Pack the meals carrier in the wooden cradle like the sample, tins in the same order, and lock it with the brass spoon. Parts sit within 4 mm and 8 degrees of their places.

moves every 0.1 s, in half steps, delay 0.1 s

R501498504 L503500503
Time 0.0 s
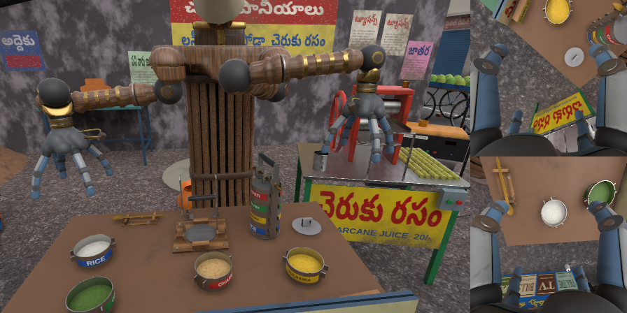C521 R375596448504600494435498424196t500390679i609500679m500609679r391500679e321551539 L605573464498599489400498496195t500610679i610500679m500390679r390500679e504516475

R506510498500504500500t500506500i494500500m500494500r506500500 L511504502499500498500
R512526491500512500500t500512500i489500500m500489500r511500500 L526512501496500495500
R516546486503526501500t500511500i489500500m500489500r511500500 L547524500492502490500
R521560482504538501500t500509500i489500500m500489500r511500500 L564534500488504485500
R523568481504544501500t500506500i489500500m500489500r511500500e514534469 L577540500484504480500e522532485
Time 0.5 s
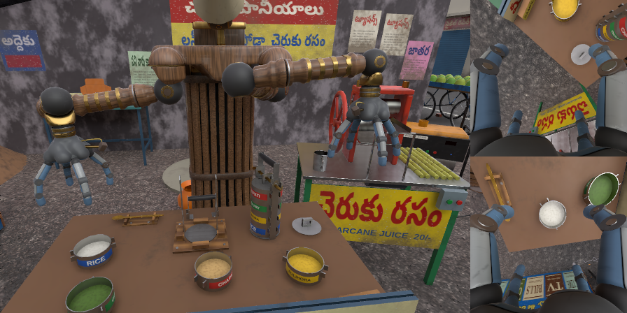C521 R378606444503600496422499437174t500403679i596500679m500596679r404500679e323556534 L615578463505599484400505497195t500610679i610500679m500390679r390500679e509520473

R521572482504548501500t500505500i489500500m500489500r511500500e515536471 L584542501482504475500e525534487
R516574486503548501500t500505500i489500500m500489500r511500500e516542475 L582542502482504475500
R517576488503548501500t500507500i489500500m500489500r511500500e518548479 L575540502483504476500
R513574489503548501500t500508500i489500500m500489500r511500500e520552480 L562532501488502483500
R512572491503546501500t500508500i496500500m500496500r504500500e518548485 L545524501492502490500
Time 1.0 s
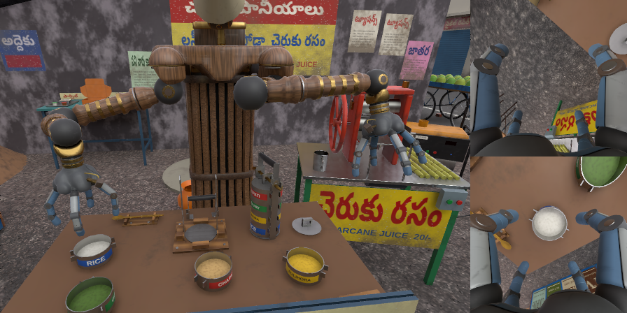C521 R382627439501600499402501480146t500414679i579500679m500579679r421500679e327568528 L636589462523592470403524499195t500610679i610500679m500390679r390500679e518529468

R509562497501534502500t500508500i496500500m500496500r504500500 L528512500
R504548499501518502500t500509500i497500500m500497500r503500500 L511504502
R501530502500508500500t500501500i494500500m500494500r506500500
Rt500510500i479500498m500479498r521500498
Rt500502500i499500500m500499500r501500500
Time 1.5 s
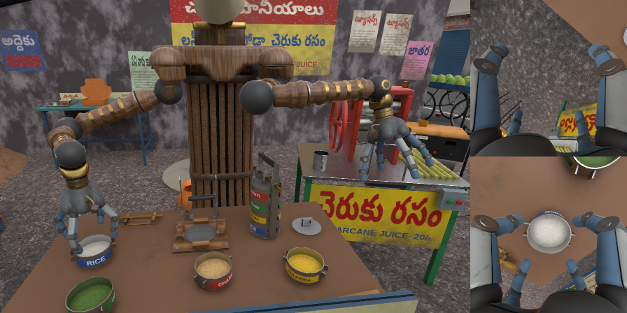C521 R383639439500600501400500498127t500423679i570500679m500570679r430500679e330576528 L639590461525591468403526499195t500610679i610500679m500390679r390500679e520531467

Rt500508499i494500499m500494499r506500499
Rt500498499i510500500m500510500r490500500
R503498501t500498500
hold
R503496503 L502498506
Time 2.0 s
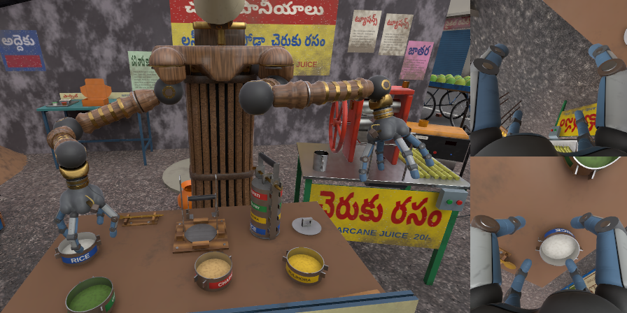C521 R383639438500600500400500497128t500426679i573500679m500573679r427500679e330576528 L639590461525591468403526499195t500610679i610500679m500390679r390500679e520531467

hold
hold
R501494504
R495478504
R481462507
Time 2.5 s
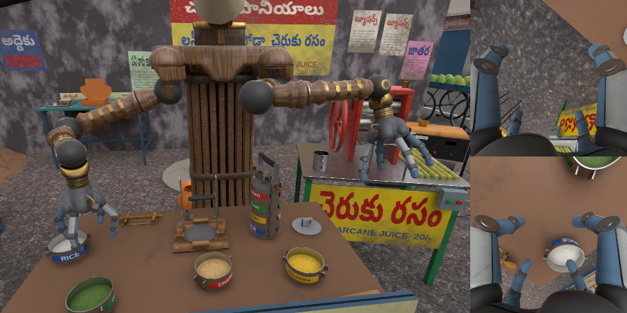C521 R383637439500600500400500497129t500425679i574500678m500574678r426500678e329575528 L639590462525591468403526499195t500610679i610500679m500390679r390500679e520531467

R449458512e483470523
R421468518e479472542
R411494520e482488551
R418524519500498500500e489504546
R443538514
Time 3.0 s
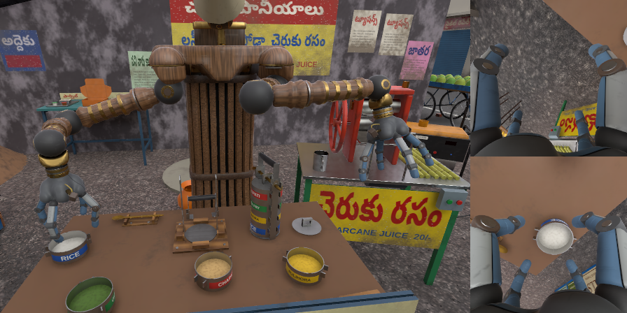C521 R363634443501600500400501497129t500425679i574500678m500574678r426500678e325570540 L639590462525591468403526499195t500610679i610500679m500390679r390500679e520531467

R473536508499500503500
R492520503
R501504502
L503500503
hold
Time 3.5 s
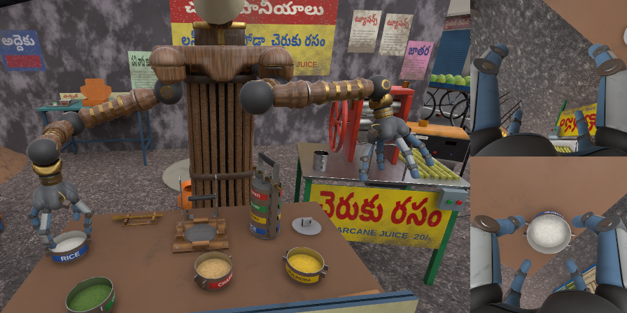C521 R359639444500600500400500497129t500425679i574500678m500574678r426500678e325573543 L639590462525591468403526499195t500610679i610500679m500390679r390500679e521531467

hold
hold
R501516502
R499534503
R499544503
R501546502500500500500e508518497
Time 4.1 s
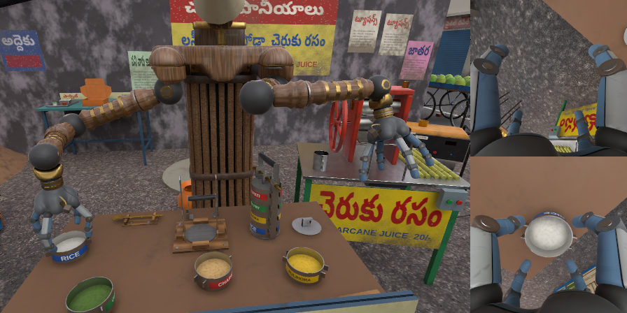C521 R359646444500600500400500497129t500425679i574500678m500574678r426500678e326577543 L639590462525591468403526499195t500610679i610500679m500390679r390500679e521531467

R501542504
R503534501
R503518501
R501504504
hold
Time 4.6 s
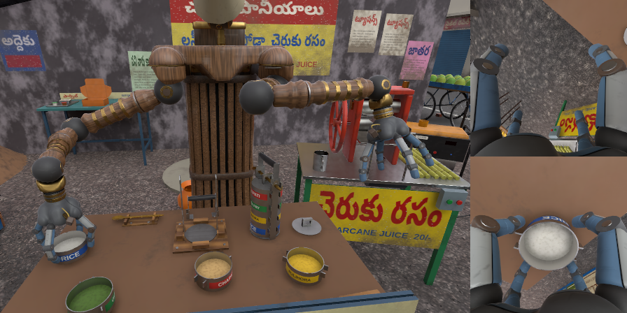C521 R359654444500600500400500497129t500425679i574500678m500574678r426500678e327580543 L639590462525591468403526499195t500610679i610500679m500390679r390500679e521531467

hold
R503496501
hold
hold
R501496502
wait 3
Rt500505499i495500500m500495500r505500500
hold
